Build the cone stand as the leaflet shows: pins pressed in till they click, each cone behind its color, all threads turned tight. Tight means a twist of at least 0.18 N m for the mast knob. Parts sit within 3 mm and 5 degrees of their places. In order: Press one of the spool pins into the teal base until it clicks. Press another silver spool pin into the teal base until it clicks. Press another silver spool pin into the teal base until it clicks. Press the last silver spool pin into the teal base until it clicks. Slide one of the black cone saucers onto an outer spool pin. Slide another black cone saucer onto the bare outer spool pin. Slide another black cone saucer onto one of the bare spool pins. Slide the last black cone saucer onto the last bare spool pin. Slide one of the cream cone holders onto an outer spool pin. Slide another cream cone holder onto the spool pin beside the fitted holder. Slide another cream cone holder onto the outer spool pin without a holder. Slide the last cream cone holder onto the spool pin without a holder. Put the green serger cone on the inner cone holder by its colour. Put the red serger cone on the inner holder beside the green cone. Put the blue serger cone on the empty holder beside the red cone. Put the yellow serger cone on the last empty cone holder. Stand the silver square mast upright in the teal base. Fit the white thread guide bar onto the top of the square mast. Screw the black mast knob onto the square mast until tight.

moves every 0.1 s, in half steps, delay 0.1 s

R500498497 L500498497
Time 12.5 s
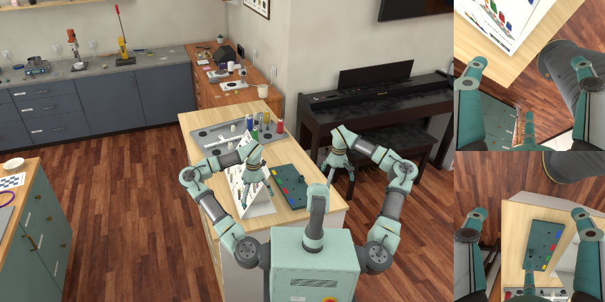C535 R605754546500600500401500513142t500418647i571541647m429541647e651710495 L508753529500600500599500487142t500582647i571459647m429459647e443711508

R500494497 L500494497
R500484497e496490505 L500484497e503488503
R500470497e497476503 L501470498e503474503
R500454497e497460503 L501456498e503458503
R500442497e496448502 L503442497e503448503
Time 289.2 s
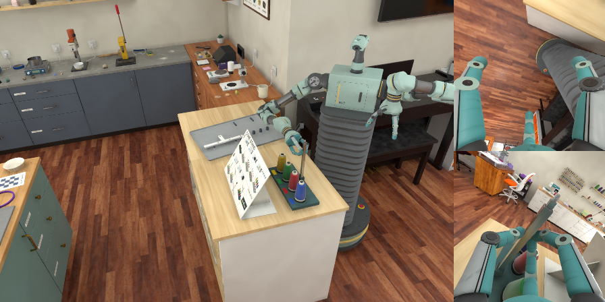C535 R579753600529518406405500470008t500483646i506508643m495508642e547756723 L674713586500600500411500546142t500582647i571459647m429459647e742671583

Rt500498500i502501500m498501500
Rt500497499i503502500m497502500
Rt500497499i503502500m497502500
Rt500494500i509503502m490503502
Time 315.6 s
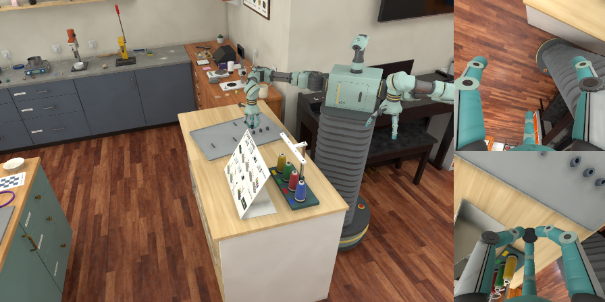C535 R522757685500600500592500538020t500483646i516509646m484510646e539703754 L674713586500600500411500546142t500582647i571459647m429459647e742672583

R530472460500450500500
R532472461500448500500
R532472461500448500500
R532470461500448500500
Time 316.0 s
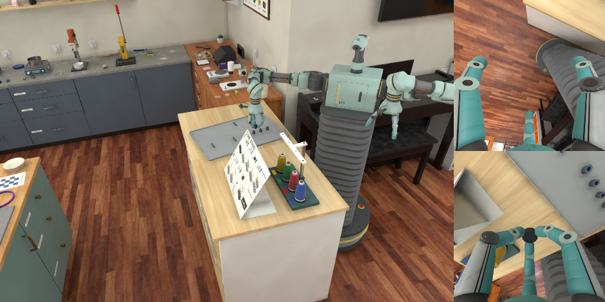C535 R527753678500600500578500562020t500483646i516509646m484510646e537703748 L674713586500600500411500546142t500582647i571459647m429459647e742672583

R530470460500450500500
R530472460500450500500
R530472460500450500500e487486453 Le498502499
R530472460500450500500
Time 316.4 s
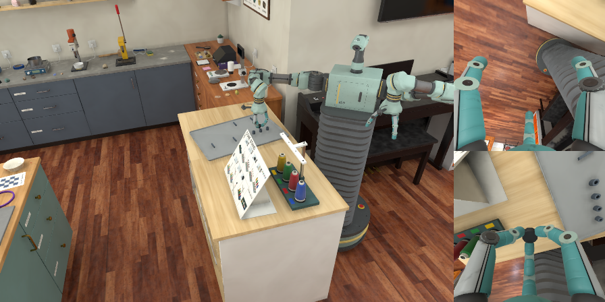C535 R531749672500600500558500582020t500483646i516509646m484510646e534702741 L674713586500600500411500546142t500582647i571459647m429459647e742672583

R532470461500448500500
R532472461500448500500
R533472460499448502500
R532472459499450502500
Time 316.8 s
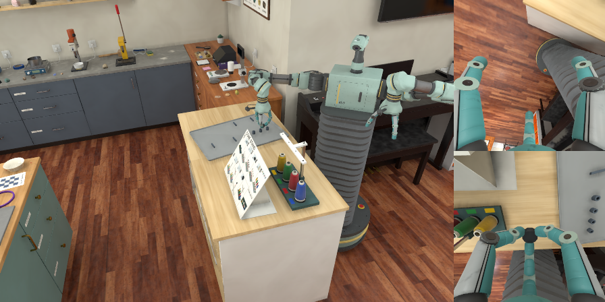C535 R535745665500600500532500595020t500483646i516509646m484510646e533700735 L674713586500600500411500546142t500582647i571459647m429459647e742672583

R530470460500450500500
R530472460500450500500
R530472460500450500500
R529474462500452500500
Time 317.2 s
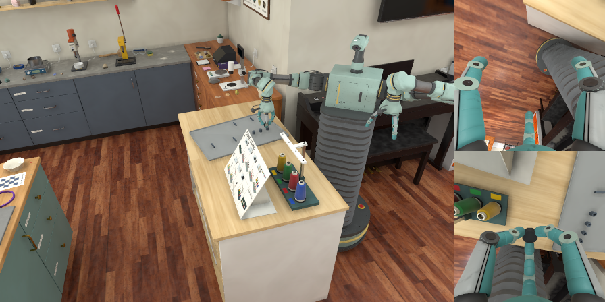C535 R540740659500600500505500600020t500483646i516509646m484510646e532697727 L674713586500600500411500546142t500582647i571459647m429459647e742672583

R522480474500464500500
R514486486
hold
hold
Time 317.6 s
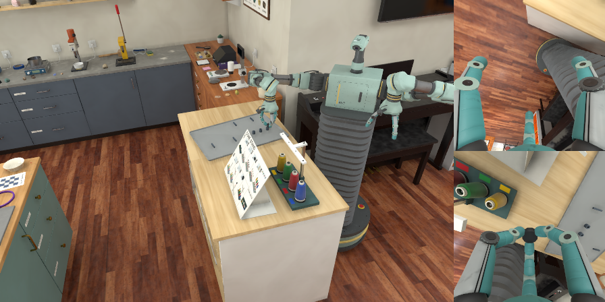C535 R543737653500600500483500599020t500483646i516509646m484510646e531695721 L674713586500600500411500546142t500582647i571459647m429459647e742672583

hold
hold
R512490489500484500500
R520482475500468500500
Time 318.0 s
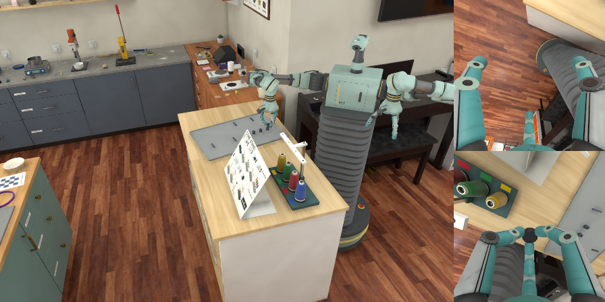C535 R544737653500600500482500598020t500483646i516509646m484510646e531695721 L674713586500600500411500546142t500582647i571459647m429459647e742672583

R528476466502456501500
R529472462500452503500
R530472460499450502500
R530472460500448500500
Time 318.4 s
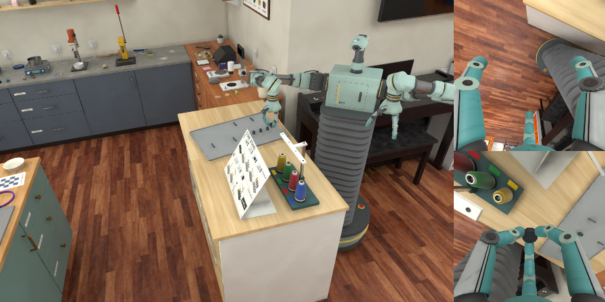C535 R547734649500600500463500593020t500483646i516509646m484510646e531692715 L674713586500600500411500546142t500582647i571459647m429459647e742672583

R532472461500448500500
R532472461500448500500
R530472460500450500500
R530470460500450500500
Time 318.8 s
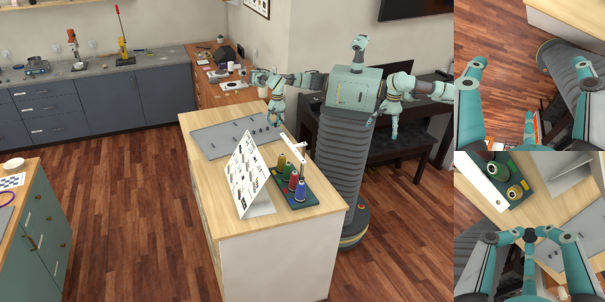C535 R552730641500600500435500576020t500483646i516509646m484510646e533687706 L674713586500600500411500546142t500582647i571459647m429459647e742672583

R530472460500450500500i481490489m519491490
R532472461500450500500
R532472461499448502500
R532472461500448500500
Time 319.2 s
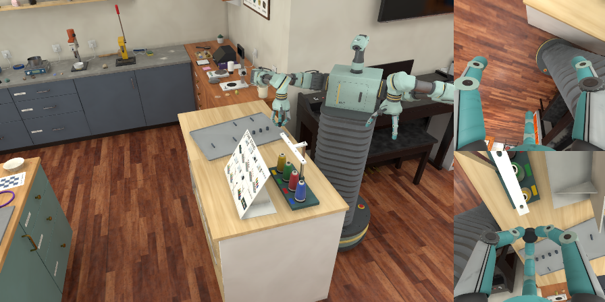C535 R556726635500600500419500558020t500483646i516510646m484510646e534684700 L674713586500600500411500546142t500582647i571459647m429459647e742672583

R529472462500448500500
R529472462500450500500
R529472462498450499500
R530472460498450499500
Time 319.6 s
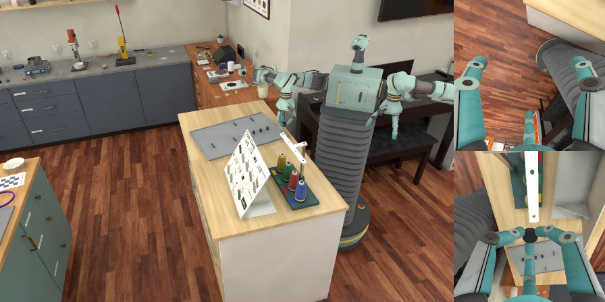C535 R560722629500600500406499533020t500483646i516510646m484510646e537680693 L674713586500600500411500546142t500582647i571459647m429459647e742672583

R530472460500450500500
R532472461500448500500
R529472462499448502500
R529470462499448502500
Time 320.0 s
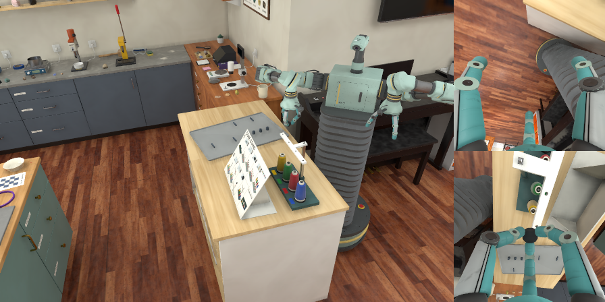C535 R565718622500600500400500505020t500483646i516510646m484510646e540675687 L674713586500600500411500546142t500582647i571459647m429459647e742672583

R529472462500450500500
R529472462500450500500
R529472462500450500500
R531472463500450500500
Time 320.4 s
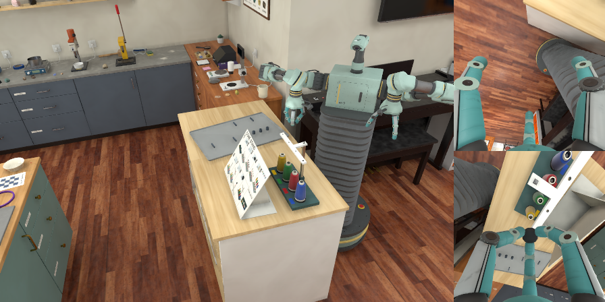C535 R569714616500600500403500477020t500483646i516510646m484510646e545670680 L674713586500600500411500546142t500582647i571459647m429459647e742672583

R531474463500448500500
R532478461500448500500
R530484460500448500500
R529490462499450502500
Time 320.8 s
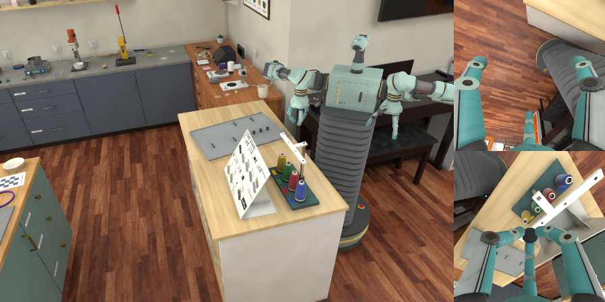C535 R574710609500600500413500451020t500483646i516510646m484510646e550666674 L674713586500600500411500546142t500582647i571459647m429459647e742672583

R529500462497450500500
R528516463498450499500
R524542468500456500500
R520566472500464500500
